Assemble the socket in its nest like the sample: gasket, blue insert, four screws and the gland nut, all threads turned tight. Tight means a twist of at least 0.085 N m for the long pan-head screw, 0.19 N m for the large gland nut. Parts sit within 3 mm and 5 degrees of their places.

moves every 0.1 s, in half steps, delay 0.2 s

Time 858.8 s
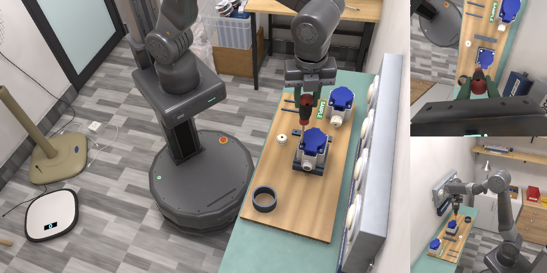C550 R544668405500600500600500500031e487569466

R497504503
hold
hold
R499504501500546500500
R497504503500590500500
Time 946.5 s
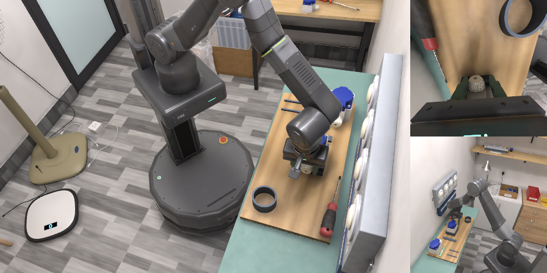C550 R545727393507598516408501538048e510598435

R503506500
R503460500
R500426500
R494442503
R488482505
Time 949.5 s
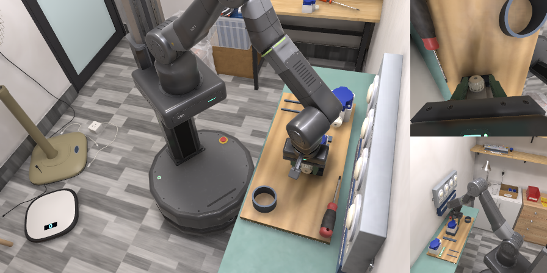C550 R545726393508599515408502538048e510598435

R501520501
R503506500
hold
hold
hold
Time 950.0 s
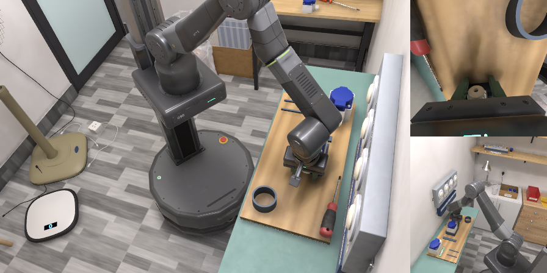C550 R546732393507598516408500538047e512601433

R504492499495500488500
R509484497490500477500
R507480499488500470500
R506480500488500470500
R504480502488500470500
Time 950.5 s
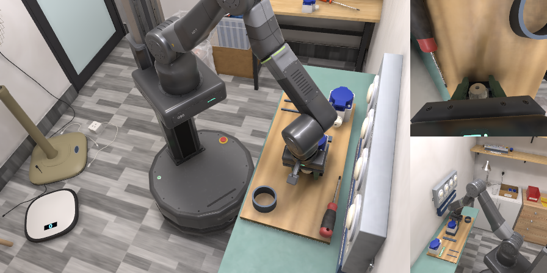C550 R547730392520597510409515538047e509597434

R503480503488500470500
R499480501487500471500
R499482501488500473500
R499488501493500484500
R499496501497500494500
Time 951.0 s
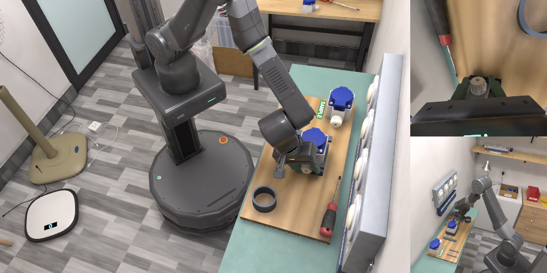C550 R548725393546589500417543535047e501591434

R499498501
hold
hold
R499500501500500500478
hold
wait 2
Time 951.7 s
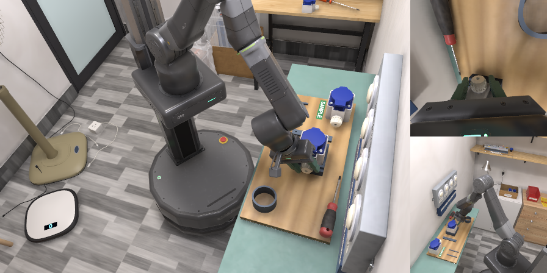C550 R548725393548588498418545534047e500591434

hold
hold
R497498503501500501500
R497502503504500507500
R497504503507500513500
R497504503507500516500
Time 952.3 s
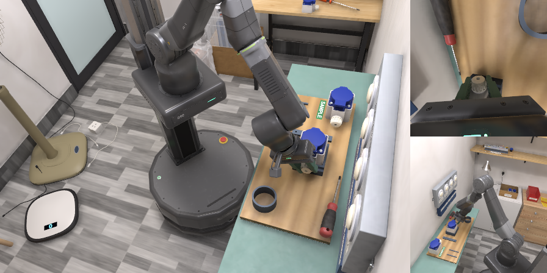C550 R548725393547588499417545534034e500591435

R497504503507500516500
R496504504507500516500
R496502504507500516500
R496502504507500516500
R496500504507500516500
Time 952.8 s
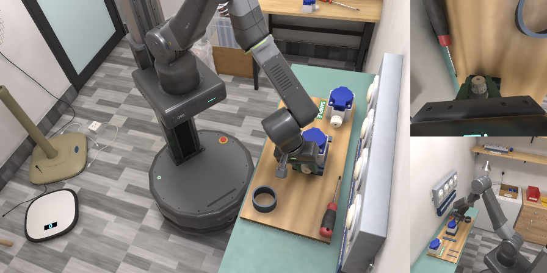C550 R548725393534594504412531536033e504592436

hold
hold
hold
R496500504500502500513
R497498503499502496500
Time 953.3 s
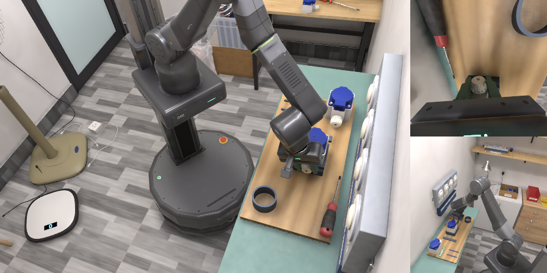C550 R548725393528596507410524537033e505593436

hold
hold
R497498500
hold
hold
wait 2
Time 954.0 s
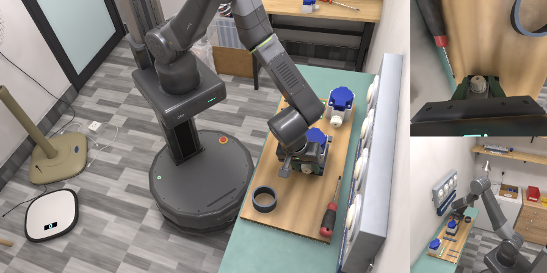C550 R547725393530595506411525537046e504592436

hold
R496476501
R493452501500500500503
R484434507
R477430513500500500512
R469428526
R463428537500500500508
R462430544
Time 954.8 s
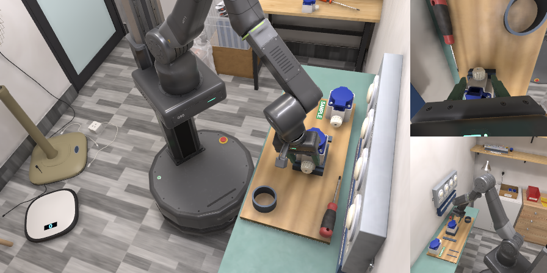C550 R544711395530595506411525538058e496582445

R462432541500498500504
R469446534
R476462525
R487480512
hold
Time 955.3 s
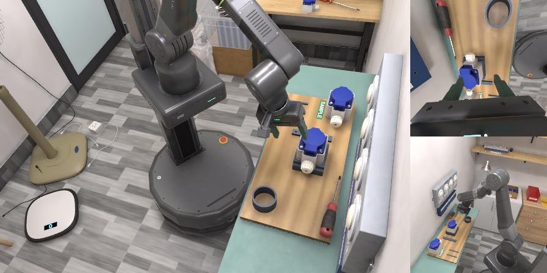C550 R535694404530595506411526537070e483571457

hold
hold
hold
hold
hold
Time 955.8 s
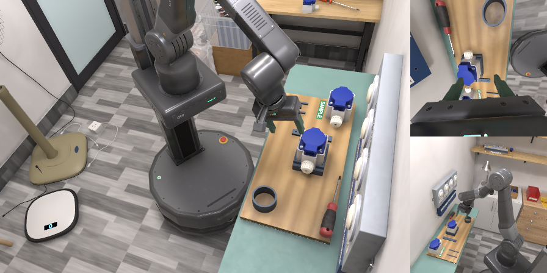C550 R534693405530595506411525537070e483570458

hold
hold
hold
hold
hold
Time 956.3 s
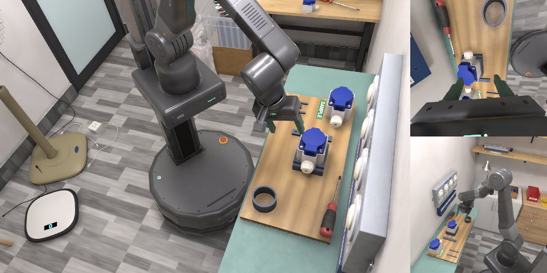C550 R534693405530595506411525537070e483570458

hold
hold
hold
hold
hold
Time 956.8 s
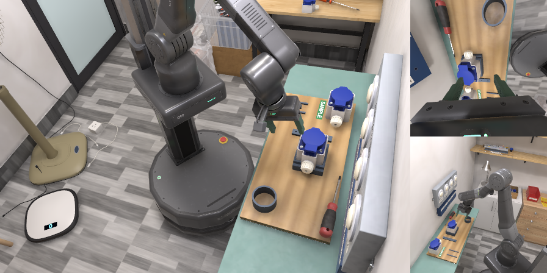C550 R534693405530595506411525537070e483570458

done
